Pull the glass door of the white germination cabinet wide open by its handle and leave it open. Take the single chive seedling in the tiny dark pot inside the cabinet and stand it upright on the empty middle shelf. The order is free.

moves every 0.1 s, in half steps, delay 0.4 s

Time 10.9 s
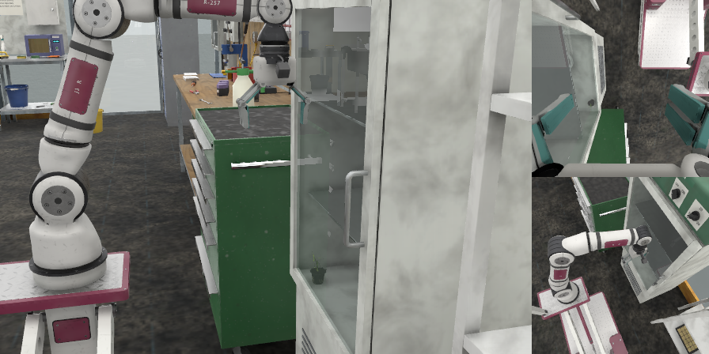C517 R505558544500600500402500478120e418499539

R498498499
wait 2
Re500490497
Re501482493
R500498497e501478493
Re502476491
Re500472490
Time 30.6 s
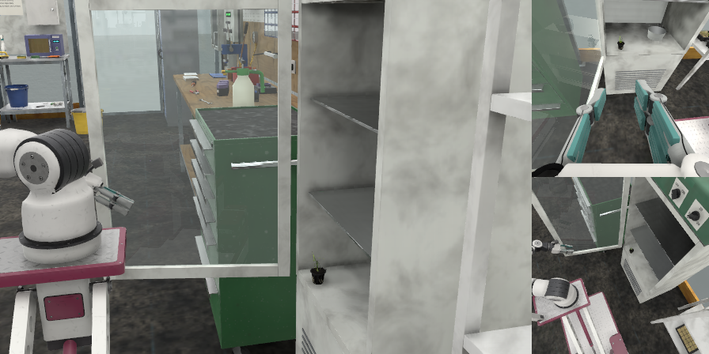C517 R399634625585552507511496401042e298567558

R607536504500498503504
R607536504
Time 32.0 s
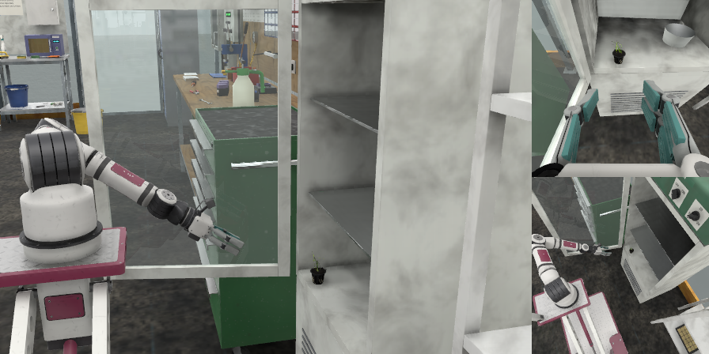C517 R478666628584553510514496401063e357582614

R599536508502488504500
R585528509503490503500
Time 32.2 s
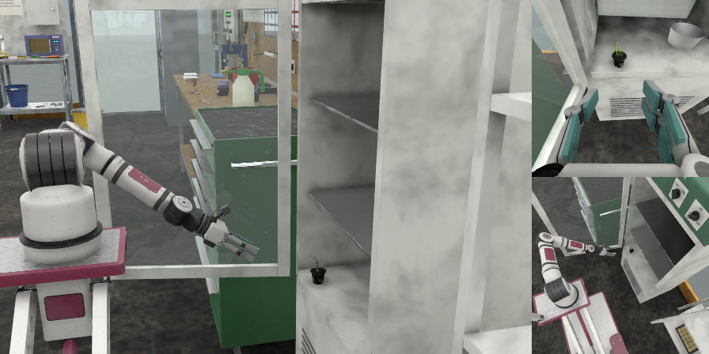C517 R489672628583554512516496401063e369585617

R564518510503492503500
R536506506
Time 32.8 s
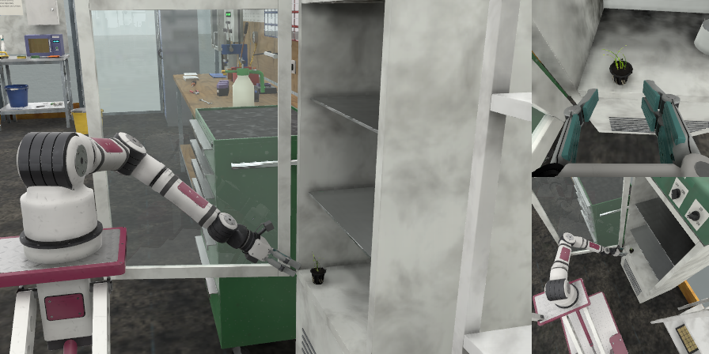C517 R518684631580556521527498404063e403593617

hold
R497496500
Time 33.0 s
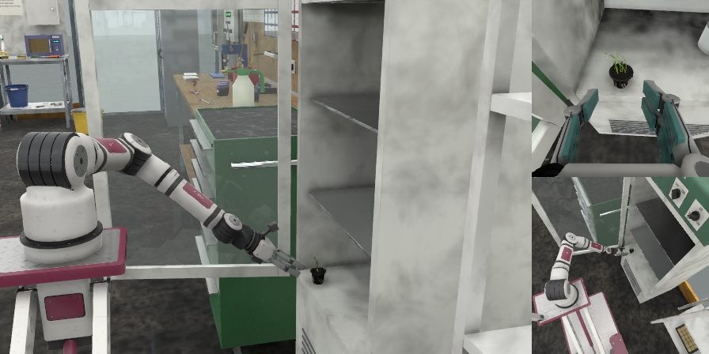C517 R520685632579557522527499404063e405593617

hold
hold
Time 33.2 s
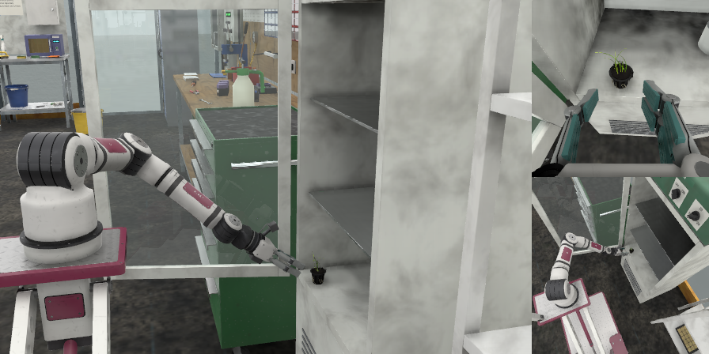C517 R520685632579557522527499404063e405593617

hold
R520506501500498500500e528502494
R540516504502496501500e548514488
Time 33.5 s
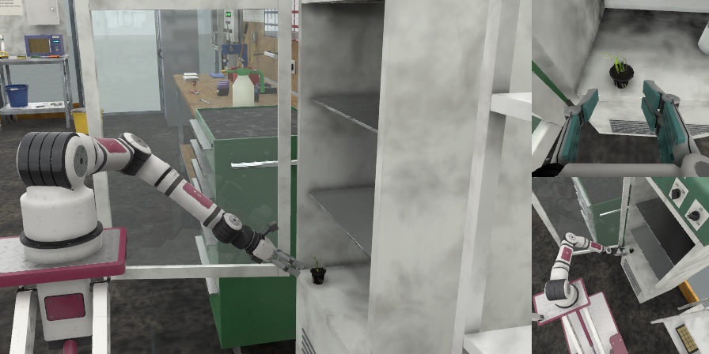C517 R519684632579557522527499404063e405593617

R552522506503496500500e556524481
R554522510e556528478
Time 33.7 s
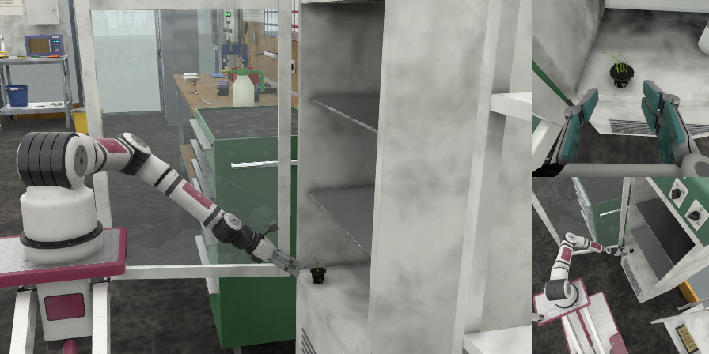C517 R519684632579557522527499404063e404593617

R552518511500498500500e552528477
R547514512
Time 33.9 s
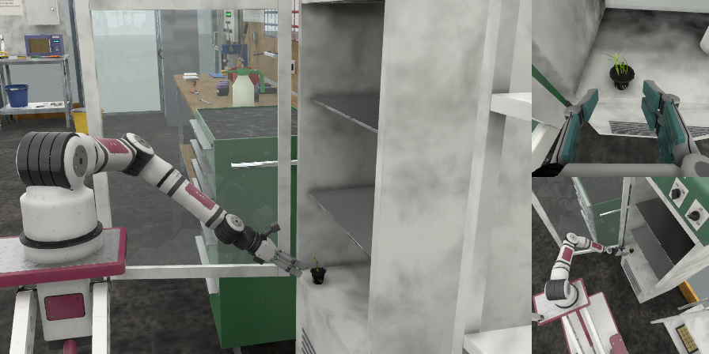C517 R523686632579557522528499404063e407593617

R538510510
R531508507
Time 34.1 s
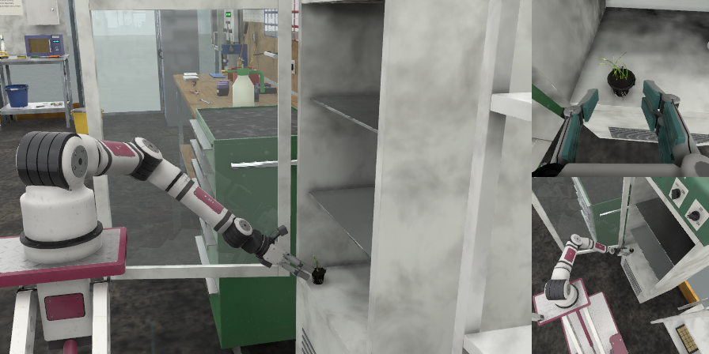C517 R528689633579556524529500404063e413596615

R517502504
hold
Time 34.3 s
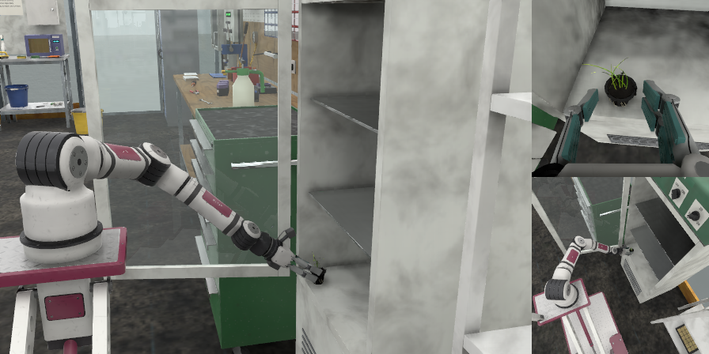C517 R534691635579557524530499405063e419599612

hold
hold
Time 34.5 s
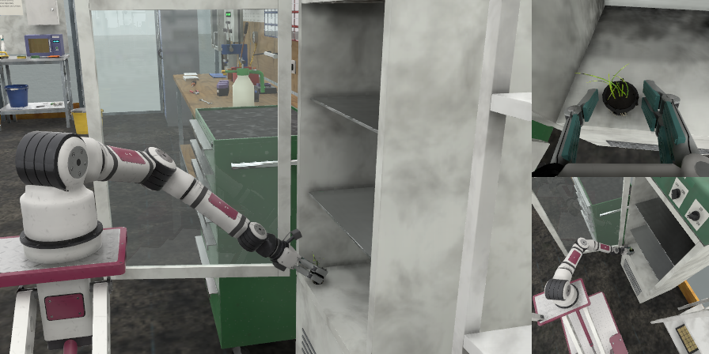C517 R538693636579557524530499405063e423601610

hold
R498496499500500500475
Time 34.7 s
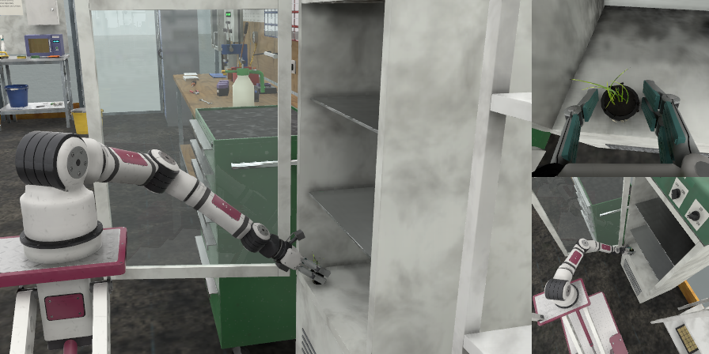C517 R540693637579557524530499405063e425603608

hold
hold
hold
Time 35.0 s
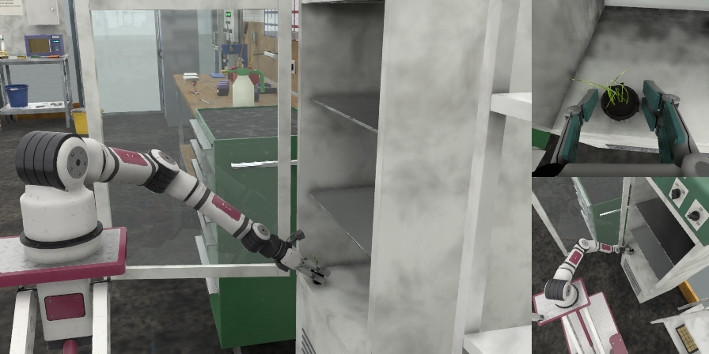C517 R539693636579557524530499405063e425603608

hold
hold
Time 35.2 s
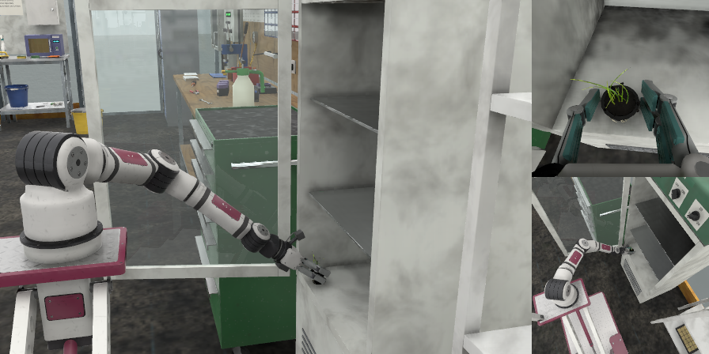C517 R539693636579557524530499405050e425603608

hold
hold
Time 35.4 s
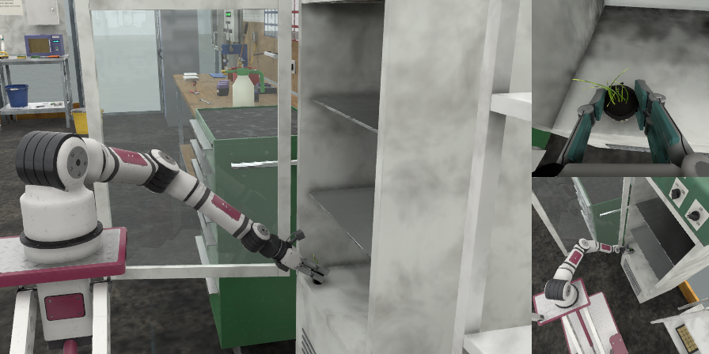C517 R539693636579557524530499405039e425603608

hold
R501496498
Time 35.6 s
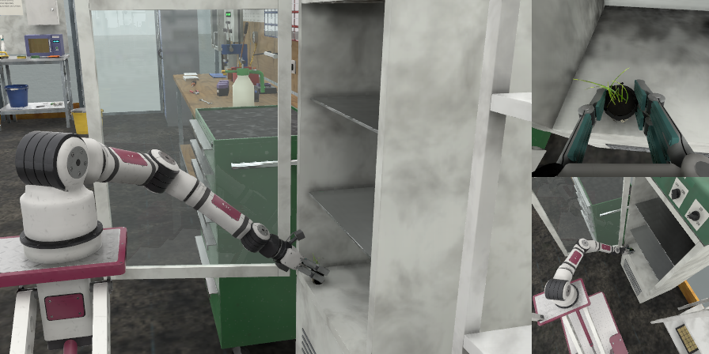C517 R539693636579557524530499405038e425603608

hold
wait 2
R491474495
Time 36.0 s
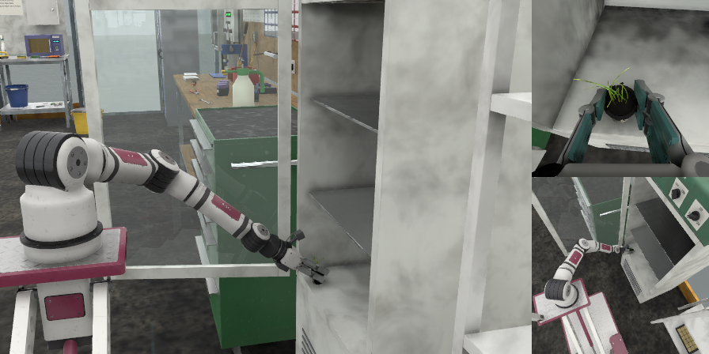C517 R539693636579557524530499405038e425603608

R480452489
R460440483
R443440472
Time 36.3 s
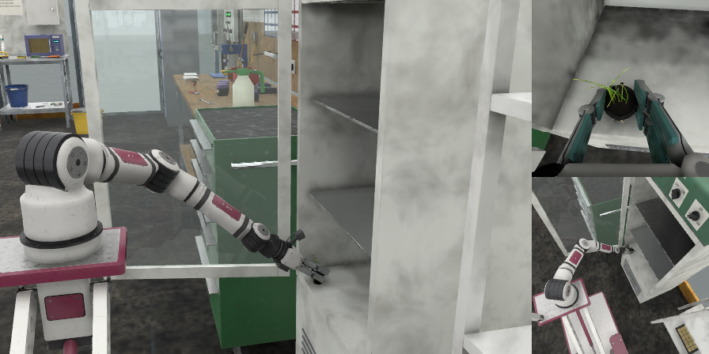C517 R540693636579557524530499405038e425603608

R441432468
R450420470
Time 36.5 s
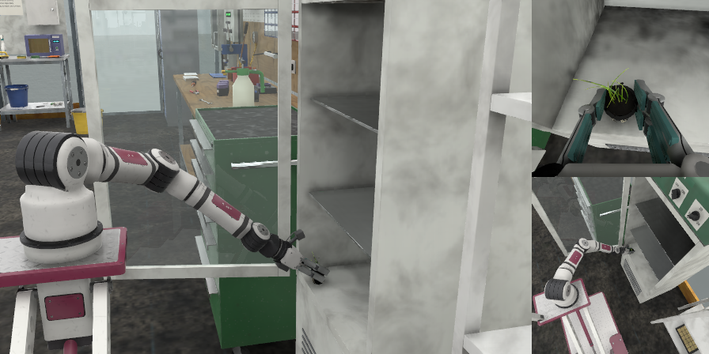C517 R539692636579557524530499405038e424601609

R465408477e475404516
R483402483
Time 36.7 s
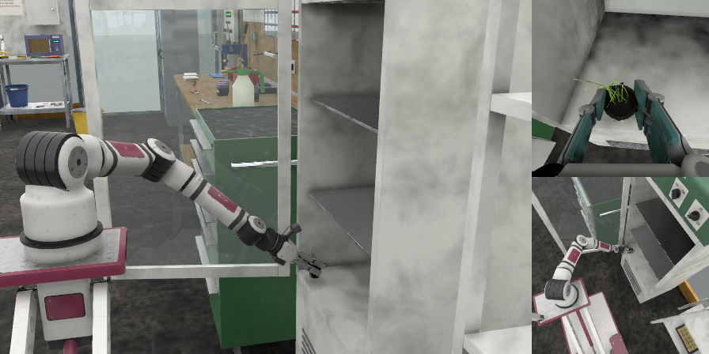C517 R535686634579557525530499405038e421594613

R496396486
R500394490
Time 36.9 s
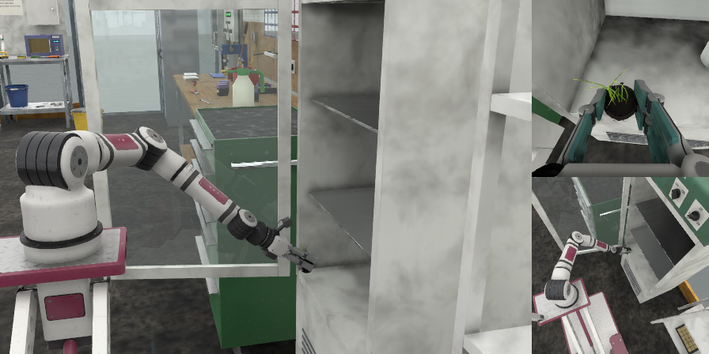C517 R529679631579557525530499405038e415586616

R503394490
R503394490
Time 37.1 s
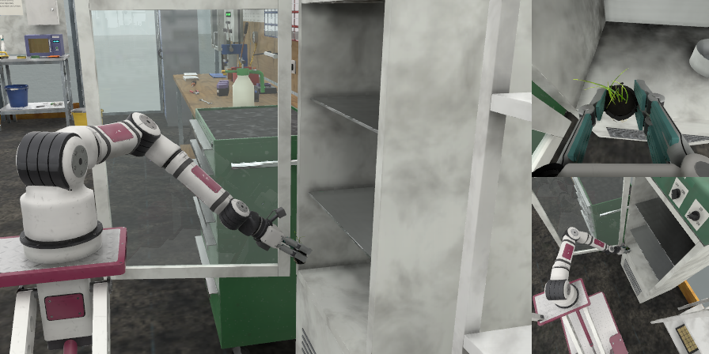C517 R524669628579557525530499405038e412576618

R503394490
R503394493e502398468
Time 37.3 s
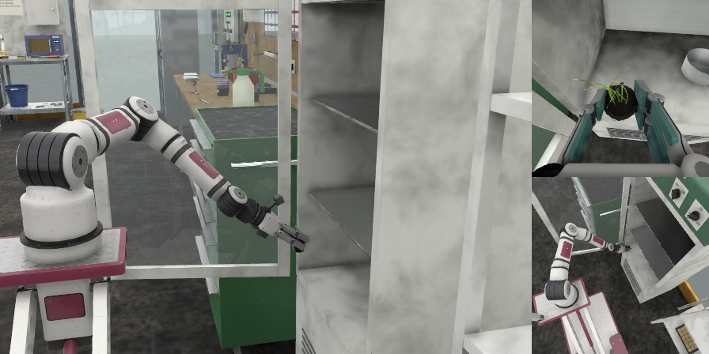C517 R524659627579557525530499405038e411565618

R511400493e509406463
R524408496e517422463
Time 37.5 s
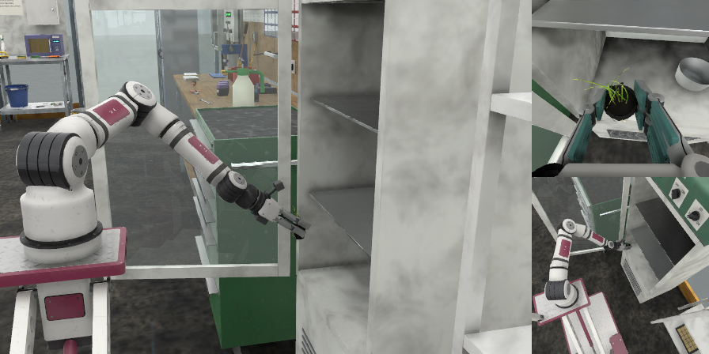C517 R524648626579557525530499405038e410555617

R538440500e530458473
R546466506
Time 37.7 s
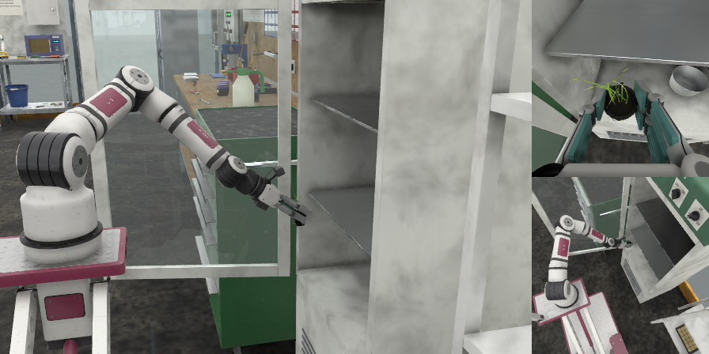C517 R524636625579557525530499405038e410544614

R530486504
R510494500
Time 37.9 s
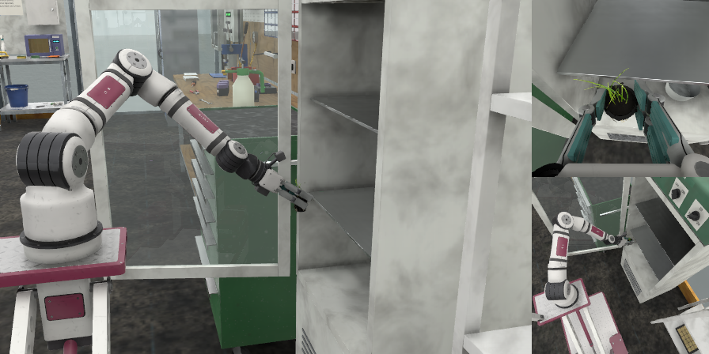C517 R525625625579556525530499405038e411533610

hold
R498496499
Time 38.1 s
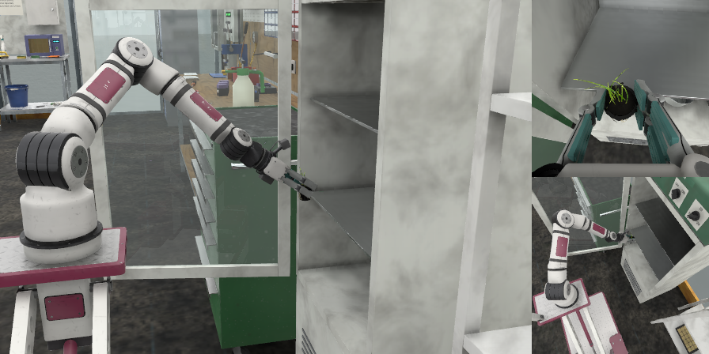C517 R529619625579557524530499405038e414528607

hold
hold
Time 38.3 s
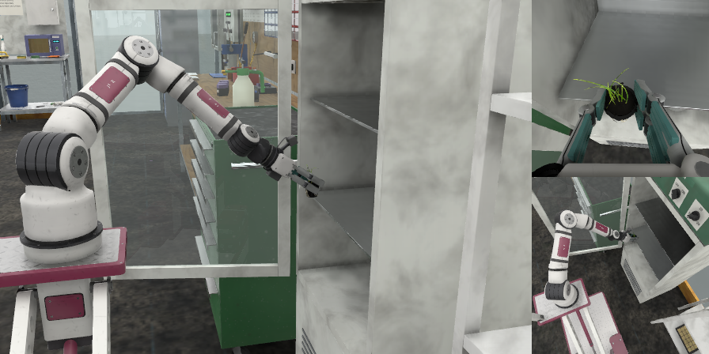C517 R533617626579557524530499405038e417527606

hold
hold
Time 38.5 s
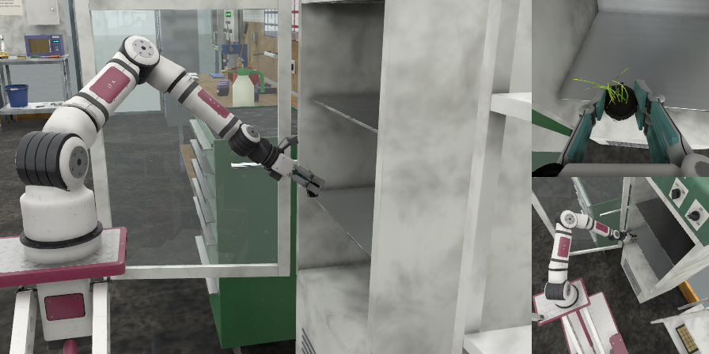C517 R533617626579557524530499405038e417527606

R497496497
hold
R498496499
hold
R512498502
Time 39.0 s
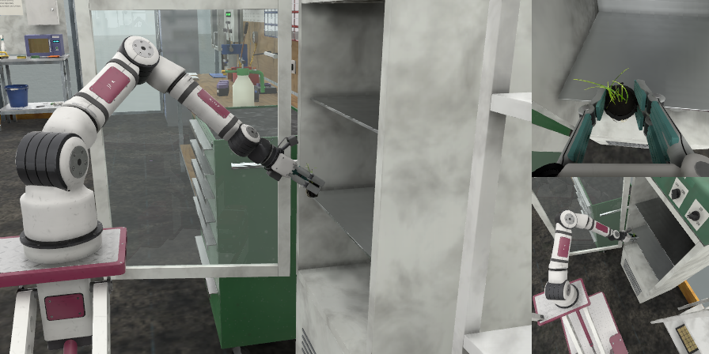C517 R533617626579557524530499405038e417528606

R533500506
R561502511502498501500
R580502516
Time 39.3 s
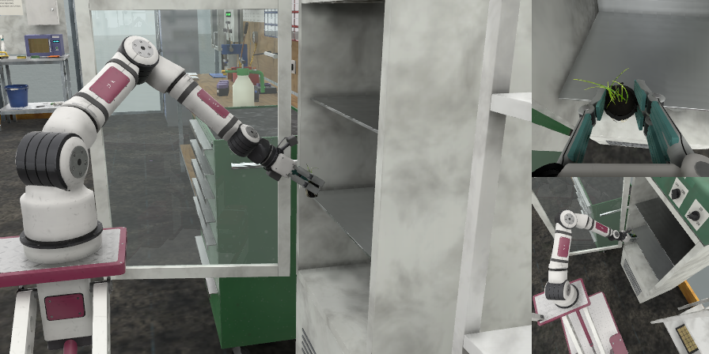C517 R533617626579557524530499405038e417528606

R591500517
R592502520501500498500
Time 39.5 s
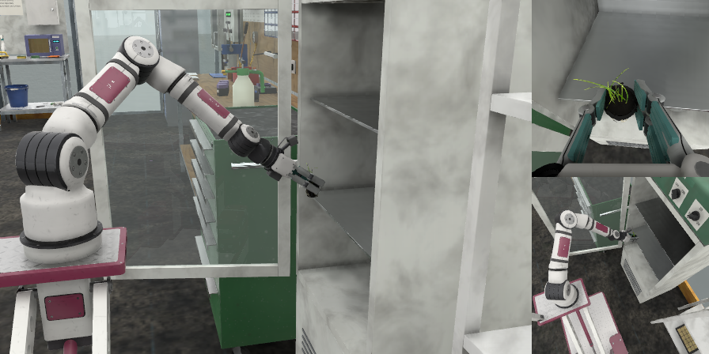C517 R534617626579556524530499405038e418528606

R586508515
R568518514
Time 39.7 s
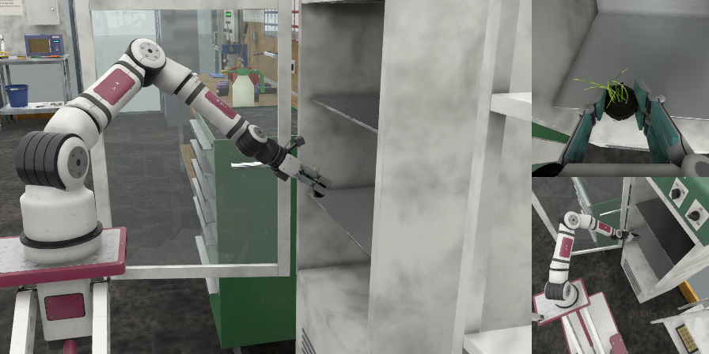C517 R540618628578557525530500405038e424529604

R547524509
R522526505
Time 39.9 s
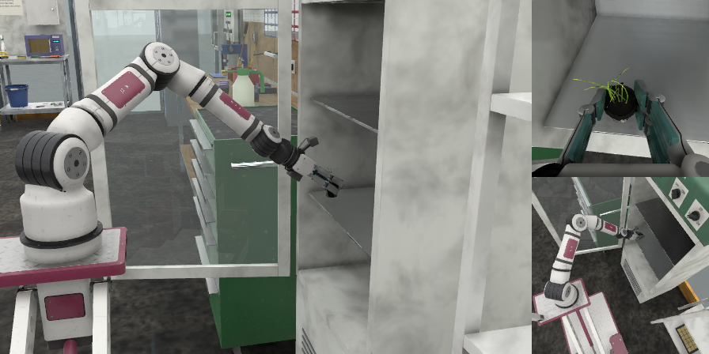C517 R550619630578557525531500405038e433532601

R506516502
R501504498
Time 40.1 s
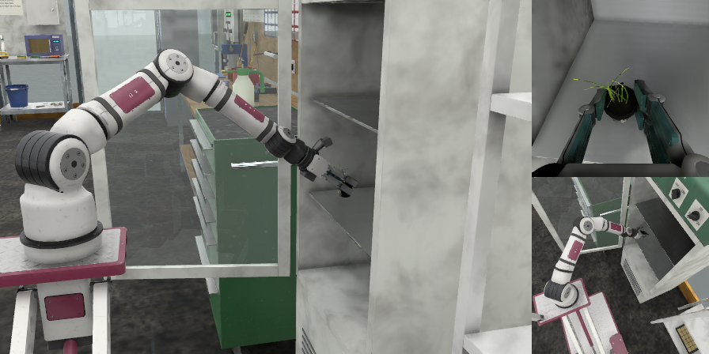C517 R560620632579557525530500405038e441536598

hold
hold
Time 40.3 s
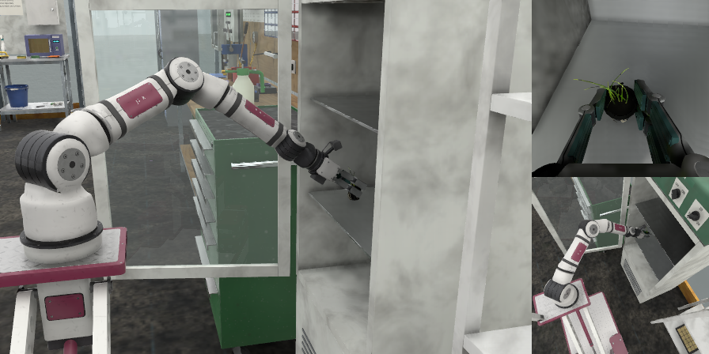C517 R566623633579557525530500405038e447541596

hold
R498498499502500501524
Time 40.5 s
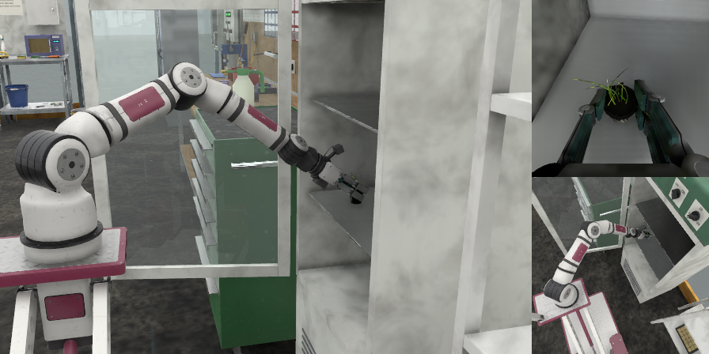C517 R567626634579556525530500405038e448544597

hold
hold
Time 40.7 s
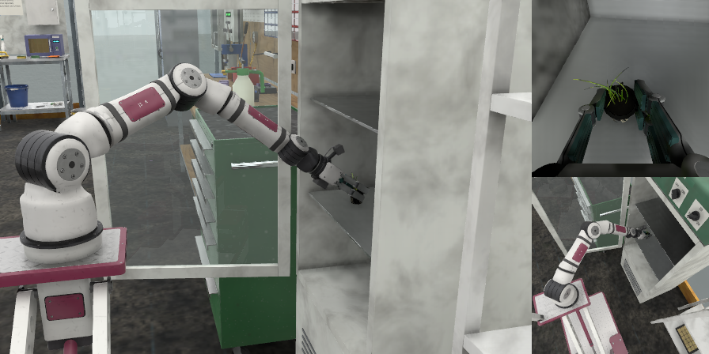C517 R567626634579556525531500405038e448544597

hold
R488490496
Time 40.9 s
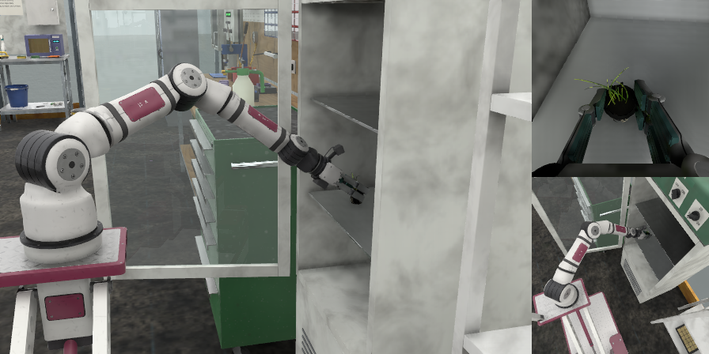C517 R567626634579556525531500405038e448544597

R470484489
R453478482501500498507
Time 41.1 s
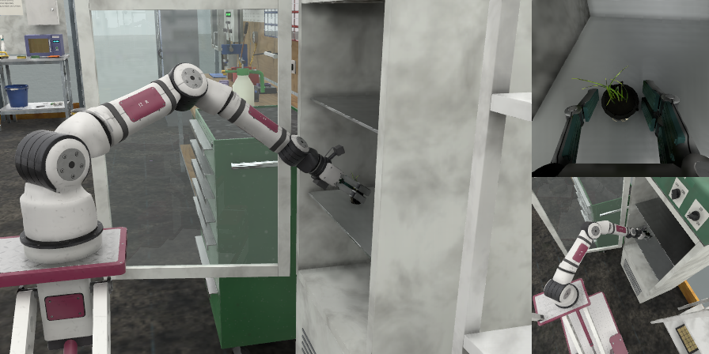C517 R567626634578557526530501405062e448544596

R442474479
R432470479500500500514
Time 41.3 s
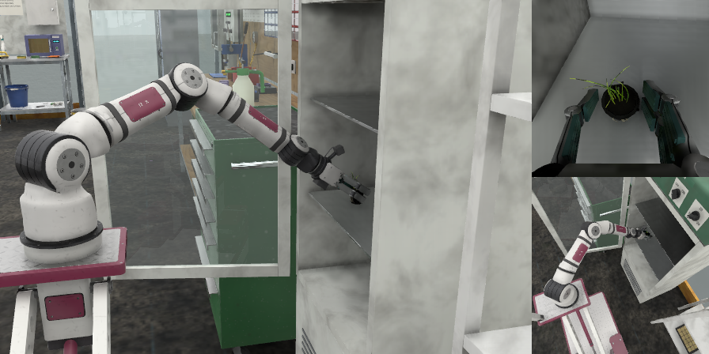C517 R567626634578557526531501405062e448544596

R426466477e437452514
R425468473499500502511e437450508
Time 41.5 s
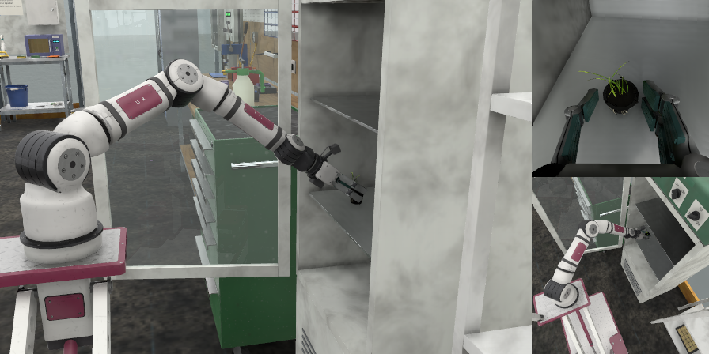C517 R563624632578556526531501405062e445541598

R422466473e433452507
R431470478498500499507e439460505
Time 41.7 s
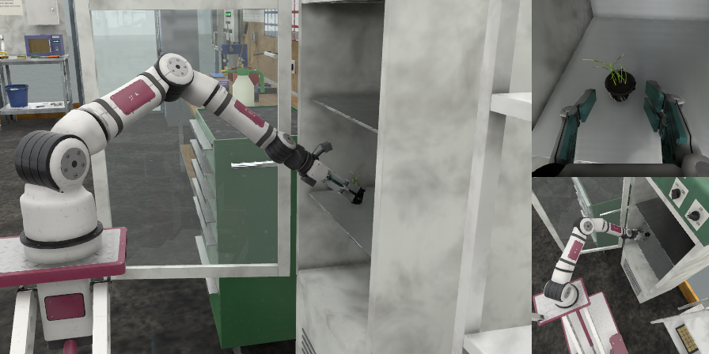C517 R556622630579556526531501405072e439538600

R443476482e451470504
R464482484
